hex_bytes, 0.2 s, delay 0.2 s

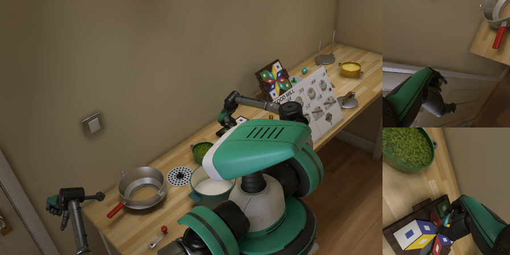R 69 1175 1529, 43 89 17, -85 33 42, 15, tips 15 26 124, 15 68 125, 6 44 75, -10 40 66, -21 39 60. L -585 998 851, -41 89 -20, 44 0 -90, 36, tips 15 -12 124, 15 -81 126, 6 -44 74, -10 -40 66, -21 -39 60. Base. Camera 1245, -7 60 80, 99 12 0

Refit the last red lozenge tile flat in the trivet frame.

81A7E88618198087F1D9F7FF80F80C8047EF800800800800800800800800800800800800800800800800A03800800800800800800800800800800800800800800800800800800
